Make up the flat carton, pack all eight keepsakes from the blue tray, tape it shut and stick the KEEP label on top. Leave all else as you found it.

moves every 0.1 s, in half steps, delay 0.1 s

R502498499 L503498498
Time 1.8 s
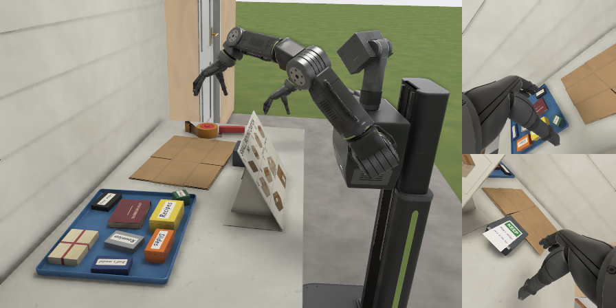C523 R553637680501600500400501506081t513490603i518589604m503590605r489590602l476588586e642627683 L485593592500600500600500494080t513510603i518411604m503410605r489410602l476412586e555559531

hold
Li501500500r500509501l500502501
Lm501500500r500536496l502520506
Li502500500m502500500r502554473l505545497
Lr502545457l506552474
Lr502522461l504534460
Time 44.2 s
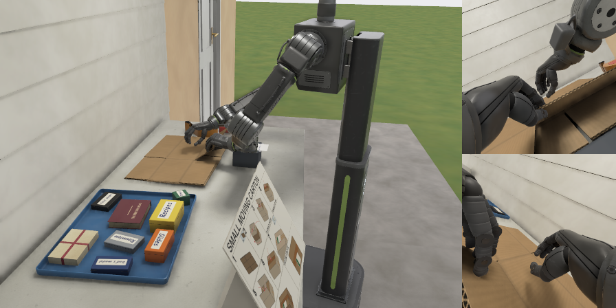C523 R463665669462586466415453476000t515541597i517550602m503558603r490565602l477566592e560610721 L482670656448572547574565483000t511471604i517461603m504459604r488459603l476460592e515615567

R561408564483506517500
R584430568472512530500
R607456573466520542500 Lr501507496
R619474577462526550500 L502496499500500497500
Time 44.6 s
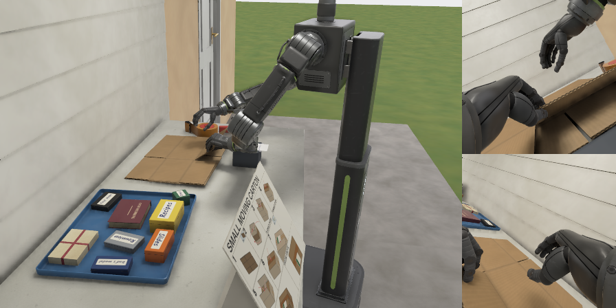C523 R474652679449575458422439487035t512516604i517563605m503564605r490565602l477566592e580615731 L482670656448572547574565483000t511471603i518461603m504459604r490459602l476460592e515615567

R626486579460530551500 L497478500499500491500
R624490573460530551500 L491458501497500482500e476472483
R607478539466526542500 L488436504495498472500e464458477
R579460497472520530500 L484422504493498466500
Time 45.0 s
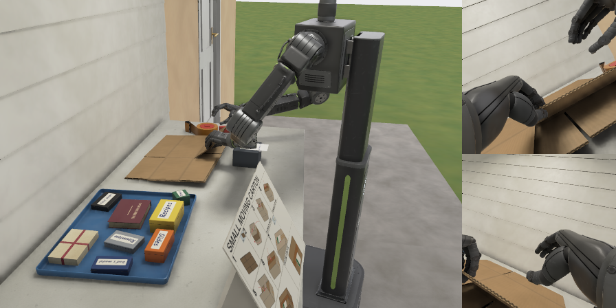C523 R493648690425548454441421513036t512515604i517563605m503564605r490565602l477566592e609626718 L481664656453576545579559483000t511471603i518461603m504459604r489459602l476460592e512611565

R537444449484510509500 L484414504493500463500
R501434416495500494500 L482410506492500461500
R477430396503492483500 L482412506492500461500e456440487
R470432393505490479500 L477412506491500460500e452436495
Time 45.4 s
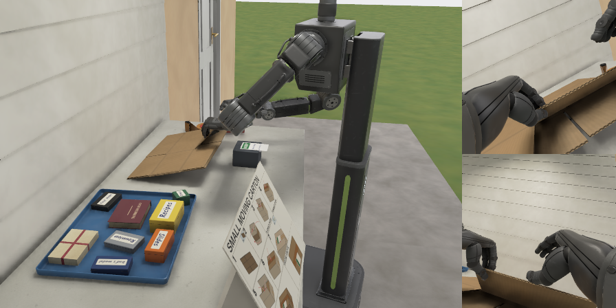C523 R495638679424545454442421519036t512515604i517563605m503564605r490565602l477566592e614629710 L478651657470586541589540481000t511471603i518461603m504459604r489459602l476460592e506603561

R474442410504490482500 L476412508492500459500e453432500
R481456430505492486500 L473414507491500457500
R491472457 L471414508492500454500
R498486480502498496500 L470416509490500455500
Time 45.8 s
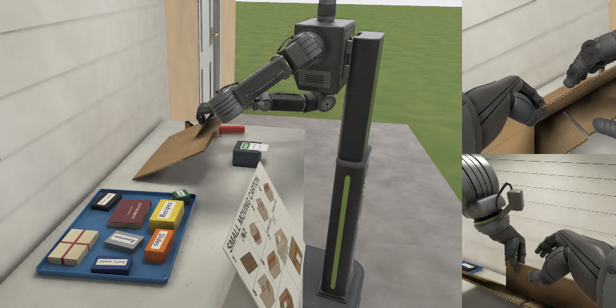C523 R492630666430553452434426514036t512515604i517563605m503564605r490565602l477566592e607630709 L474637658491592537596518480000t512471603i518461603m504459604r489459602l476460592e498592561

L474426509492500459500
L479438508493500466500
L489458505495500476500
hold
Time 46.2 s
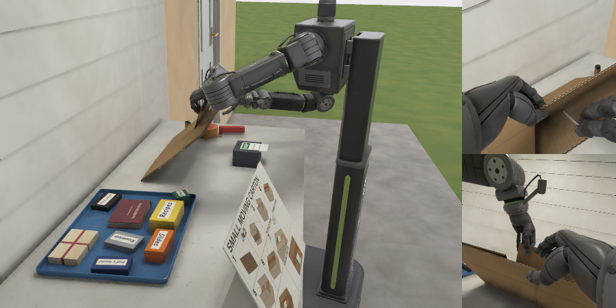C523 R491630665431554452433427514036t512515604i517563605m503564605r490565602l477566592e607630708 L470626659509594533598498480000t512471603i518461603m504459603r489459602l476460592e494584563

L500492500
hold
hold
hold
R490504493t501505500i500495500m500496500r500495500l500496500 L502500499500500497500
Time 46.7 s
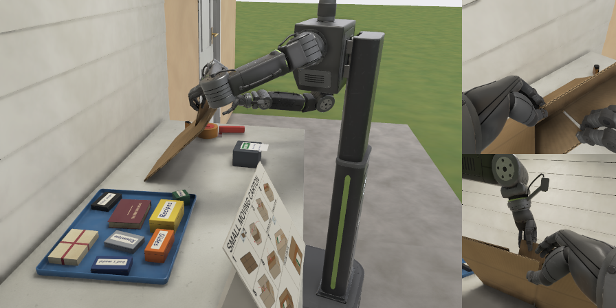C523 R492630665431554452433427514036t512515604i517563605m503564605r490565602l477566592e607630709 L470625659511594533598496480000t512471603i518461603m504459603r489459602l476460592e493583564

R479510485
R469516478500498500500m500496500l500496500
R465518476t501509499i500495499r500498500
R466518477t500501500i501500500
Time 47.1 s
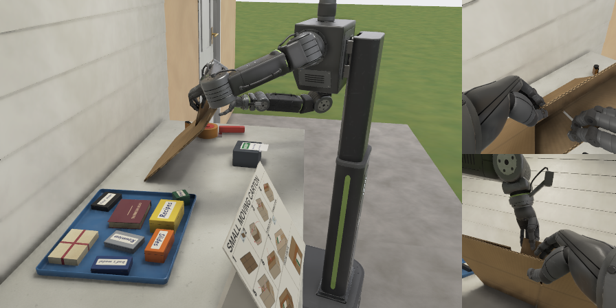C523 R487632662431554451433427514025t513521604i517558605m503559605r490560602l477562592e602631706 L470625659511594533598495479000t512471603i518461603m504459604r489459602l476460592e493583564

R472514481t500506499i500496499m500498500l500499500 L503498500
R483508487t499497500i500502500m500499500 Li498515491r501506497
R493504493
Rt500496501
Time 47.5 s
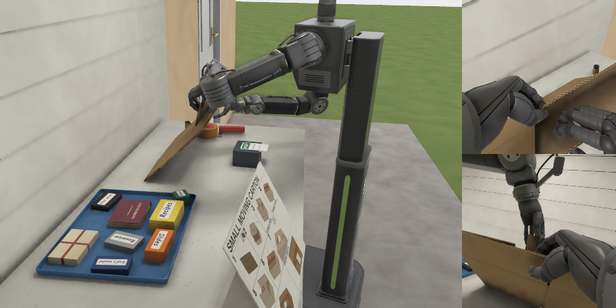C523 R483634660431554451433427514022t513523604i518557605m503558605r490559602l477561592e599632704 L470625659511594533598495479000t512471603i518461603m504459604r489459602l476460592e493583564

Rt500500501i500498501m500498501r500497500l500497500
Rt500503500i500496500m500496500r500495500l500495500
Rt500505500i500495500m500495500r500495500l500495500 Lt505468483i498516491m501507496r502507497
Rt500505500i500494500m500494500r500495500l500495500
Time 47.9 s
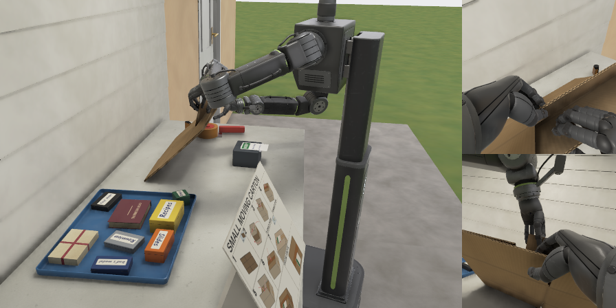C523 R483634660431554451433427514019t513523604i518555605m503555605r490555602l477557592e598632703 L470625659511594533598495479000t512471603i518461603m504459604r489459602l476460592e493583564

Rm500495500r500495500l500494500
Rt500504500i500495500m500495500r500495500l500494500
Rt500504500i500494500m500495500r500494500l500494500 Lm498508495r502508496
Rt500504500i500494500m500495500r500494500l500494500
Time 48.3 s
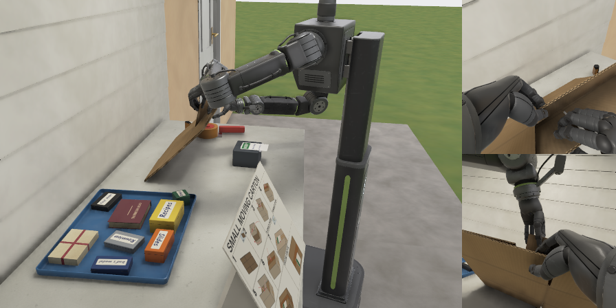C523 R483634660431554451433427514008t513528604i518549606m503549605r490549602l476550592e598632703 L470625659511594533598495479000t512471604i517461603m505460603r489460602l476460592e493583564

Rt500504500i500494500m500495500r500494500l500494500
Rt500504500i500495500m500495500r500495500 Lm502506497r504509496
Rt500505500m500496500
Rt501508498i500495498m500498499r500498499l501495500 Lt505467482r502508496
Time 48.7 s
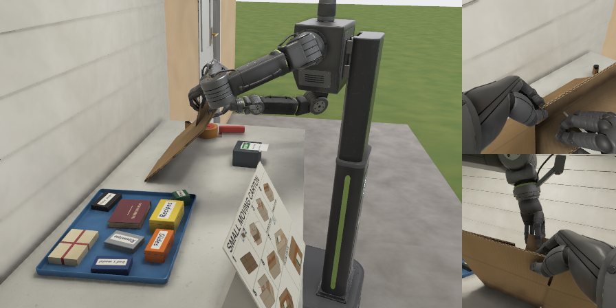C523 R483634660431554451433427514001t513530605i518544606m503544606r489544603l476544592e598632703 L470625659511594533598495479000t512471604i517461603m504460603r492460602l476460592e493583563

Rt502522490i499489495m500495497r501496498 Lm500507496r499503498
Rt505534480i498483491m501492494r501494497
Rt505536478i498482490l501497499 Lr502507496
Rt505537478i498480490m501490495 Lr501506497
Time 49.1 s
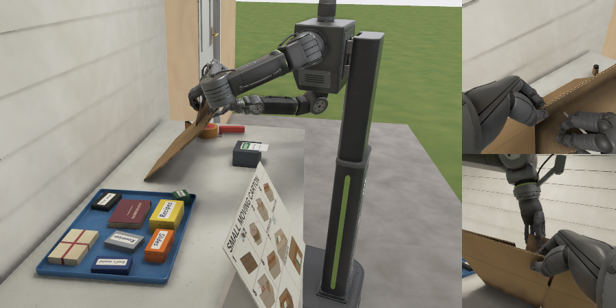C523 R483634660431554451433427513000t513533604i518542606m504543605r489543602l476541593e598632703 L470625659511594533598495479000t512471604i517461603m505460603r490460602l476460592e493583564

Ri497479489m500489495
hold
R504492502498500497500 L500490500499500498500
R507484503498500494500 L494474499
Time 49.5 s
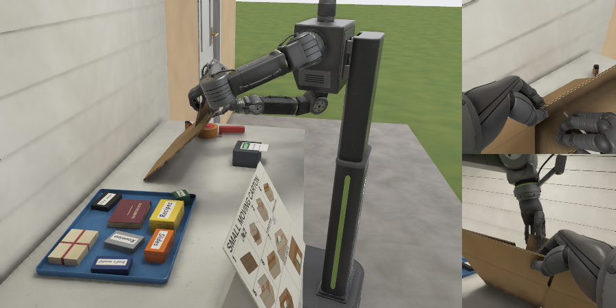C523 R483634660431554451433427513000t513532604i518542606m504543605r489543602l476540592e598632704 L470625659512594533598495480000t512471604i517461603m506460603r490460602l476460592e493583564

R511472505497500490500 L480450500499498496500e487470507
R516462506497500485500 L464426501499498496500e483458507
R521454509494500482500 L451410501e481450511
R527450513494500477500l502498499 L443402499e480436510
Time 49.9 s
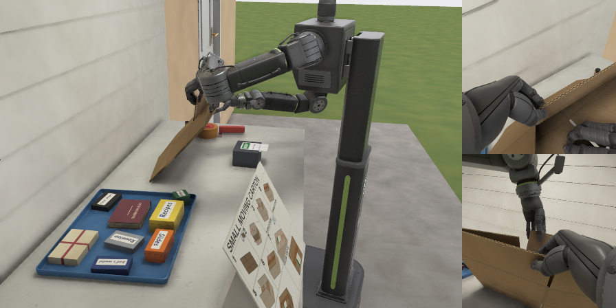C523 R485629661436558450428432514000t513532604i518542606m504543605r489543602l476540592e598631707 L465616659513594532598493480000t512471604i517461603m506460603r490460602l476460592e491578565

R531446519495500476500 L437402494499500498500e481432508
R535444524495500476500 L432406488e486440505
R538442532494500475500 L423416479500498500500e491452501
R539442541493498470500e487468571 L417428471500498500500
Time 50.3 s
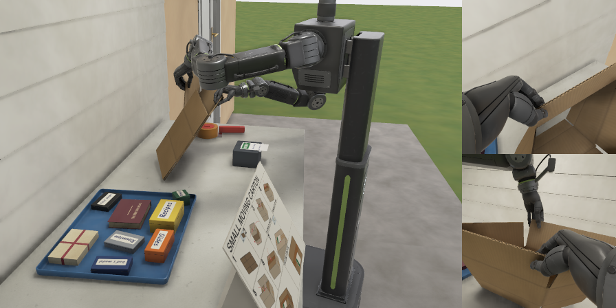C523 R490620664444565448419443516000t513532604i518542606m504542605r489543602l476539592e598628715 L453601658514594532598492481000t512471604i517461604m505460603r490460602l476460592e488568565

R537440552494498467500e482458584 L412446460500496497500i498517490
R534442564493498466500 L409462450
R528446576493498463500 L414488439499496496500
R519452585492498461500 L419510428
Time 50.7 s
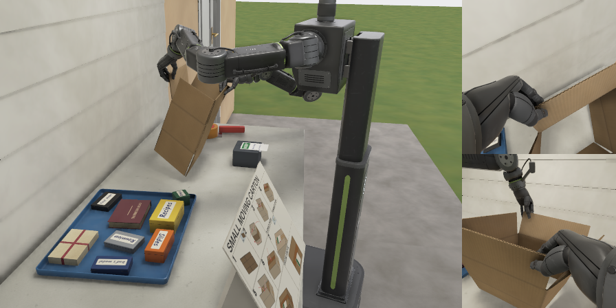C523 R496611674458572445410461517000t513533604i518542606m504542605r489542602l477539592e595620729 L438594650515593532598490482000t513470603i518460604m506460603r490461602l476460592e488564564

R507462591493498463500 L433534420498496494500t504469483i498518488m499507495
R493472596494498465500 L445552414498496494500
R481482600495498469500 L466556411499498491500
R470490603496500474500i497478488l501500500 L485550405499498491500t504470484i498520488m501503499r500503498
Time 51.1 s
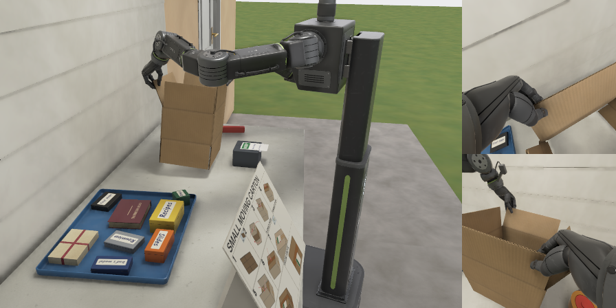C523 R496607689475577442403481516000t513533604i518543606m504542606r489542602l477539592e592608741 L428601637519593532598486484000t513470603i517459604m502460603r490462602l476460592e490567560

R459494604497500482500 L511536403
R451498600497500490500 L536522403499498496500
R450500585 L548510416t503471485i498522486m501506497r501504498
R458500565 L549502438
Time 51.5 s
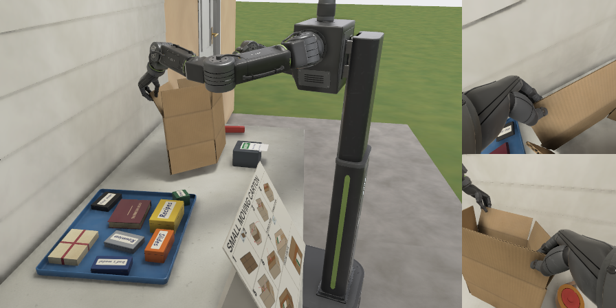C523 R490607703483578440402489515000t513533604i518543606m504543606r489543602l477539592e589603745 L431606623521592531597483484000t514469603i517458605m503459604r490461601l476460592e495568551

R479500532 L528498470499500498500e517492473
R505500504m501488492r502492496l500499500 L497498500t499472485i498523485m502504497r500502499e495494506
R532502469 L467498533
R552504438 L451500565
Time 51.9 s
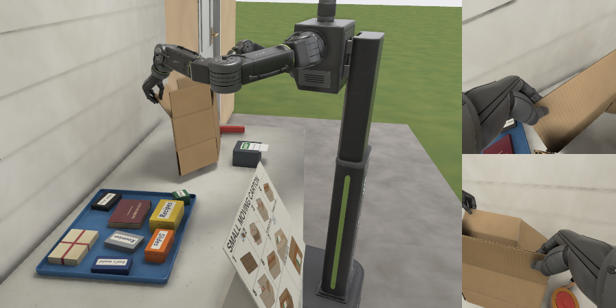C523 R487607706482578440402489515000t513533604i518543606m502544606r490545603l476539592e587602746 L433607620522592531597482485000t515469603i517458605m504460604r490463601l476460592e498567546

R550504412 L455500592t498472485i498524485m500506496r501502499
R538506396 L470502605
R523506402 L485504599
R512504417i497477488m502488494r500495497l500501500 L497504581
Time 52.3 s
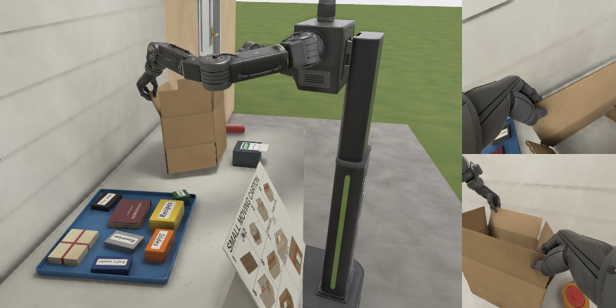C523 R493608691482578441402489516000t513533604i518543606m502543605r491543602l476538592e588606743 L426607635523592531597481484000t513469603i517459604m502460604r490461602l476460592e490569561

R506502446 L503502555
R503500470
hold
hold
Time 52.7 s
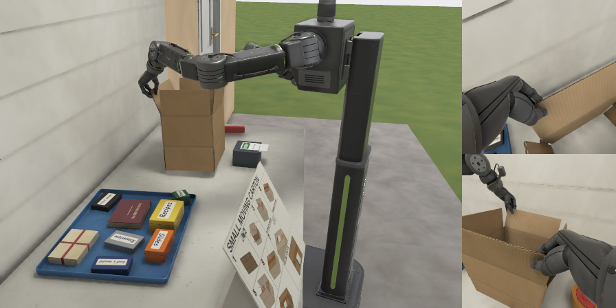C523 R494608685482578441402489516000t513533604i518543606m505544606r490544602l477538591e586608740 L426608641522592531597482484000t513469603i517459604m502460604r490461602l476460592e488569566

hold
Rt504531483i497479490 L503500500500500503500t499474487i498521487r501503499
Rt501516494i499490496m499495497r500497499l500501500 Lt499488495i499510495m501503498r500501499
Rt500499500i500501500m500501500r500501500l500501500 Lt500501500i500499500m500499500r500500499
L503498500500500500500r500499500l500499500
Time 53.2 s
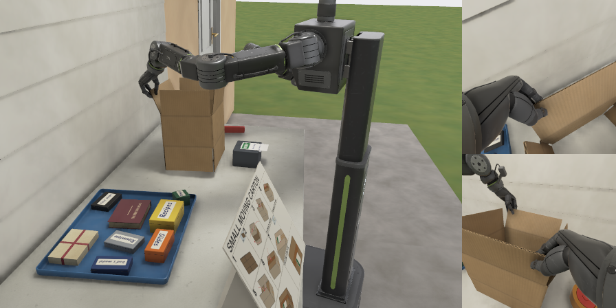C523 R494608685482578441402489516000t513532605i519543606m504544606r490544602l477538591e585609740 L426608642521593531597483484000t512470603i516459604m502459604r490460602l476460592e488569566

Rt500499499i500502500m501502500r500502500l500502500 Lt501501500i502498500m500498500r500498500l500498500
Rt500498500i499501500m501502500r500502500 Lt500501500i501498500m500498500r500497500l500497500
Rt500496500i500503500m501503500r500504500l500503500 Lt500503500i500496500m499496500r500496500l500495500
Rt500491500i500513500m500509499r500506499l500518501 Lt500509500i500488500m499488501r500488501l500486500
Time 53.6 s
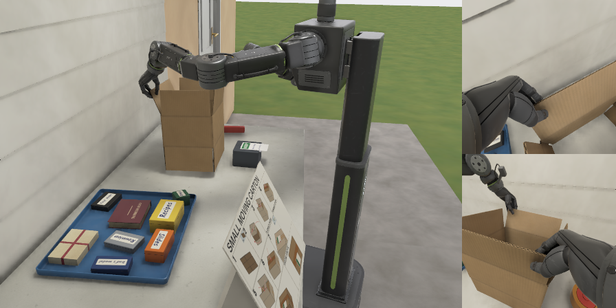C523 R494608685482578441402489516004t513531604i518547606m505547606r490547603l477539591e585609740 L426608642522593531597482484003t513472603i517456604m502457604r490458602l476458592e488569566

Rt500491500i500512498m499510498r500512499l502525500 Lt500510501i500489501m500490501l500484500
Rt500494500i499512497m499511498r500511499l504523499 Lm501491501l500488500
Ri499503499m498507498r500506498l506515498 Lt500502501i500496501m501495501r500496499
Ri499498500m498503498l505510498 L503498500t500498500m502497500r500495499
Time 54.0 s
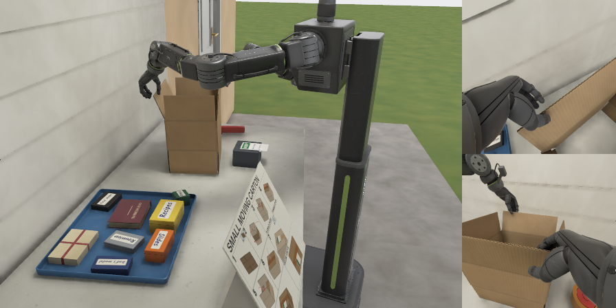C523 R494608685482578440402490516026t513522604i518560604m505561605r490562602l477560591e585609740 L426608642522593531597482484024t512482604i517445605m502446605r490447603l476442592e488569566

Ri500496501m498499499r500498499 Lt500496500i500499500m501498500l501499500
Ri500495500l503506499 Lm501499500
Ri500495500m499496500r500497500l502505499 Lt500497500
Rm500496500r500496500l502501500
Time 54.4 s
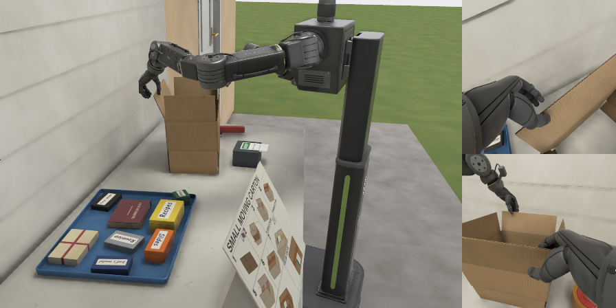C523 R494608685482578440402490516026t513522604i518559606m502562604r490563601l480566590e585609740 L426608642522593531597483484023t512480605i517444605m503443605r490443602l477441592e488569566

Ri500495499m500495500r500495500l501503500 Lt500497500
Rm500495500r500494500l501498501
Rt500498500i500498499m500497500l502500500 Lt500498500i500499500m500499500r500499500l500499500
R505490506i500499500r499496500l501501500 L500486497t500500499i500498500m500498500r500498500l500498500
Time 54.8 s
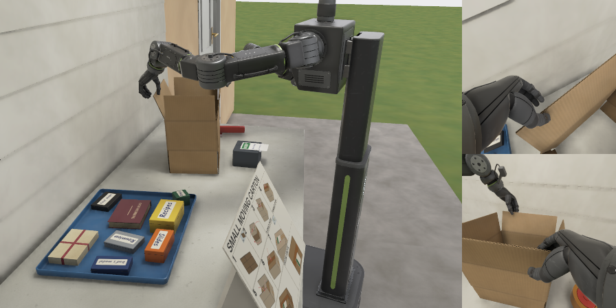C523 R494608685482578440402489516023t513522604i518556605m502559605r490560602l480564591e585609740 L426608642522593531597482484022t513478605i517443605m503443605r490443602l477441592e488569566

R508478514m501499500l501501501 L496468495
R510464525i501500500l501500501 L495446494501500502500t500501499
R512456531i500501500r500497499 L494432492t500501500e494466505
R512450531m501499500r500497499l501500500 L494430492
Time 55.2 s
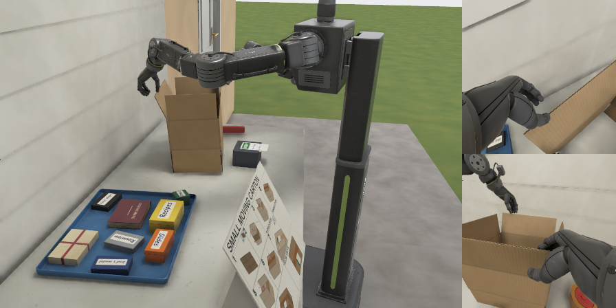C523 R495605687482578440402490516025t513520604i518557605m503558605r489559602l480563592e586606742 L425603641521593531597483484024t513479604i517442605m503441605r490441602l477439592e488566566

R510444527499500498500m501500500 L494436492
R508444519i500501500m500501500r500500501l499499500 L496456495
R504448509i500501500r500501500 L498474497
R502462503
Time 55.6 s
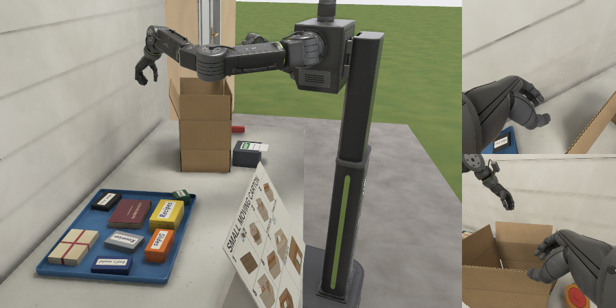C523 R496597691482578440402490516025t513520604i518558605m504558605r489557602l479562592e585602745 L424594640521593531597483484025t513480604i518442605m503441605r490441602l477439592e488563566

Rr500501500l498499500
hold
hold
hold
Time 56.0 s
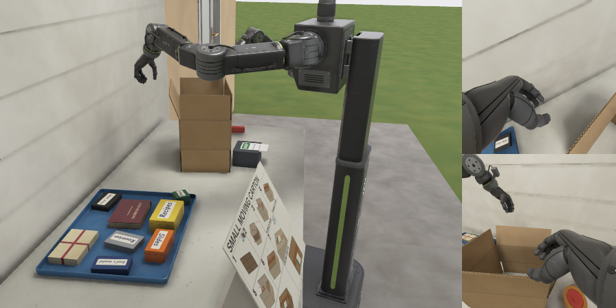C523 R496592692483578440402490516026t513520604i518558605m503558605r489559602l477560592e583600746 L424592640521593531597483484025t513480604i518442605m503441605r490441602l477439592e487562566

hold
R503492500e497494500 L503492500e500494503
R503478500e497480500 L503478500e500480503
R503460500e496462501 L504458499e498464504
R503444500e493450500 L503442498e498452504
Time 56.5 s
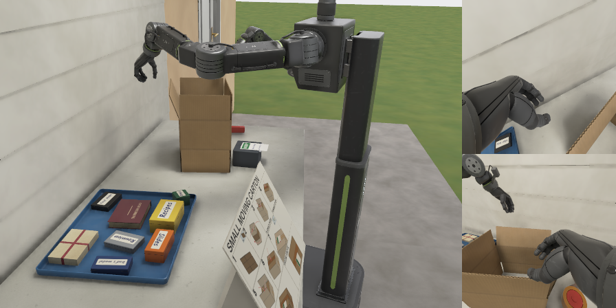C523 R496590692483578440402490516026t513520604i518558605m503558605r489559602l477560592e583599746 L424591640521593531597483484025t513480604i518442605m503441605r490441602l477439592e487561566

R503438498e493446500 L503438498e499448506
R503442498e494446499 L502442499e499448506
R502446499e497448500 L503446500e499450506
R503454500e502450499 L503454500e498452504
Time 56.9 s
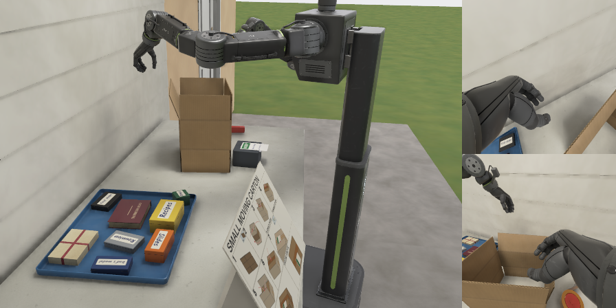C523 R496580692483578440402490516026t513520604i518558605m503558605r489559602l477560592e582589746 L424580640521593531597483484025t513480604i517442605m503441605r490441602l477439592e487551566

R503466500e505458496 L503466500e500458503
hold
hold
hold
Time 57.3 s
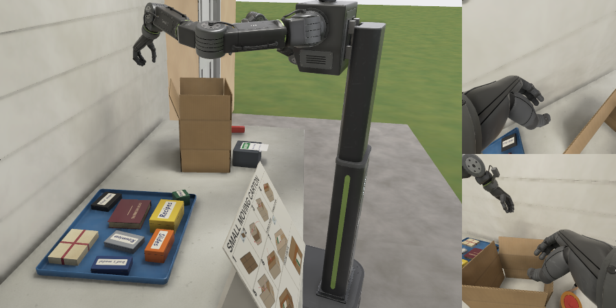C523 R496576692483578440402490516026t513520604i518558605m503558605r489559602l477560592e583584746 L424576640521593531597483484025t513480604i518442605m503441605r490441602l477439592e487546566

hold
B500499501
B503491508
L504496499 B509477521
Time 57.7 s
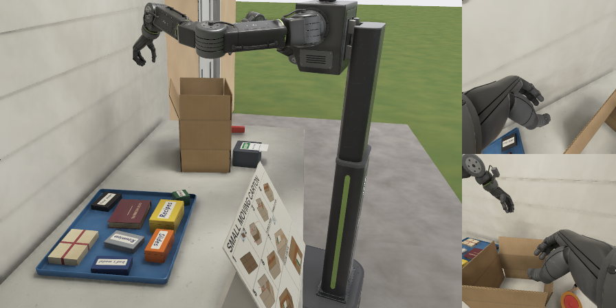C523 R495576691483578440402490515026t513520604i518558605m503558605r489559602l477560592e583584747 L424576639521593532597483485025t513480604i518442605m503441605r490441602l477439592e488545567

B514463533
B517456539
B516458538
B513467530
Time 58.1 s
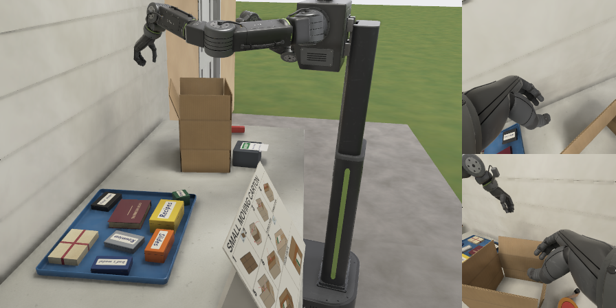C523 R490576701489578438401490505026t513520604i518558605m503558605r489559602l477560592e571584763 L425576641517593533598483496025t513480604i517442605m503441605r490441602l477439592e496545574

B507482516
hold
hold
hold
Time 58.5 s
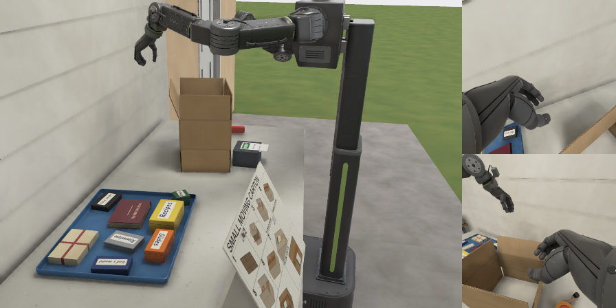C523 R488576700491578438400490502026t513520604i518558605m503558605r489559602l477560592e567584766 L424576639516593534599483498025t513480604i517442605m503441605r490441602l477439592e498545575

hold
hold
hold
hold
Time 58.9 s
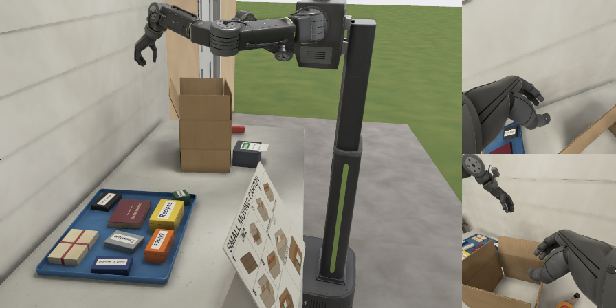C523 R488576701491578438400490502026t513520604i518558605m503558605r489559602l477560592e568584766 L425576640517593534599483498025t513480604i517442605m503441605r490441602l477439592e498545575

hold
R491488494500502503500t500501500i500499500m500499500r500499500l500499500 L509500491501502502500i500501500m500501500l500501500
R475478496497506510500t500503500i500498500 L513502493500506503500t500497500i500502500r500501500
R443458497494512519500t501509498i500495499m500498500 L524508492497514507500t501492499i500505499m500502500
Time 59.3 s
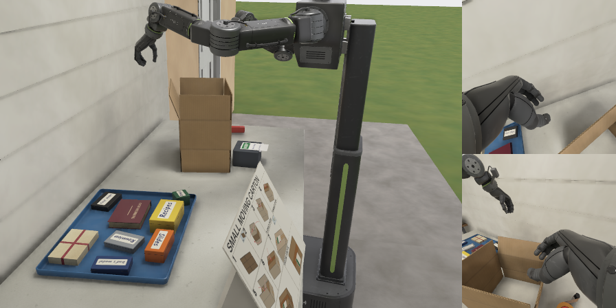C523 R487574700489578438401489503025t513521604i518558605m503558605r489558602l477560592e566584766 L425576639516593534599484497024t513479604i517442605m503442605r490441602l477440592e498546574

R418438495492516530500t500501500i500500499m500500501 L535514487497522510500t500500501i501500500m500501500
R398422492494518539500i500501500 L545518480497528512500t500502500i500499500
R391412485495516548500t499496501m500501500 L553522474498534514500m500499500
R389408479498510558500 L559524470497538517500
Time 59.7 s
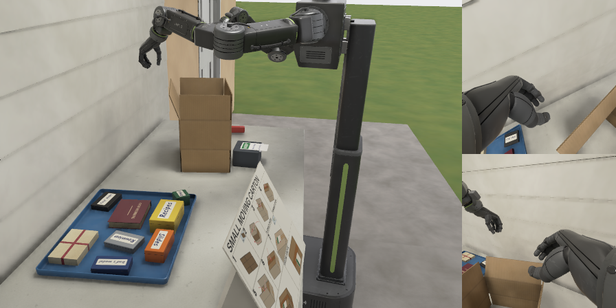C523 R471563700470571437405471512023t513522604i518557605m503558606r489558602l477559592e557583760 L431579636514594530598490484022t513478604i518443605m503443605r490442602l477440592e502548567

R394408473502502565500 L567528466497542520500
R408418465509490570500 L573530465495546521500
R424436456517476572500 L577532464495550521500
R449466450528462566500 L580532464495550521500
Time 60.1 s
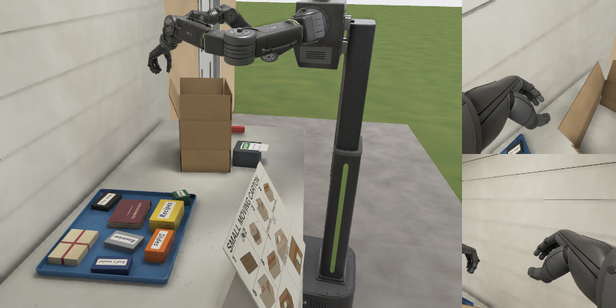C523 R453549694449559437422438506024t513521604i518557605m503558605r489558602l477559592e547581753 L442584630510597524591501459024t513479604i517443605m503442605r490442602l477440592e511550556

R470498452534454557500 L577530464495548521500
R490536465542450544500 L573530467495546521500
R504564482545448532500 L568528468497542520500
R517590500550446518500 L565526470496540518500
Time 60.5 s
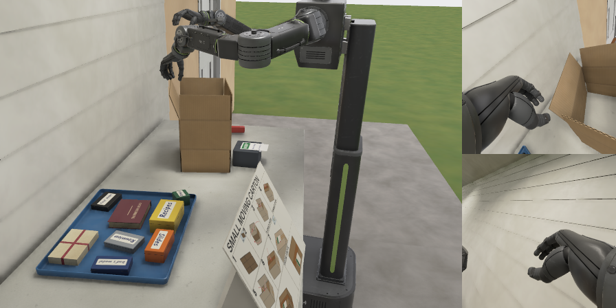C523 R450553686452560436444423470024t513521604i518557605m503558605r489558602l477559592e544572757 L454589624504598520577510437024t513479604i517443605m503442605r490442602l477440592e522549547

R528608512556442509500 L561524471497538517500
R534620530559446499500 L557524473496536515500
R538624546560450491500 L552522477496534515500
R538622566560458484500 L548520478497530512500
